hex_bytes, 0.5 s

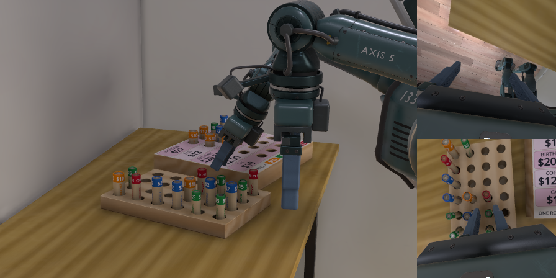R 27 473 1430, -45 88 18, 38 0 93, 29. L 111 318 873, 0 100 0, 13 0 99, 110. Base. Camera 583, 0 28 96, 100 0 0

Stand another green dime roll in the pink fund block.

76C8088CD800800800BC3800800800800800800000800800800
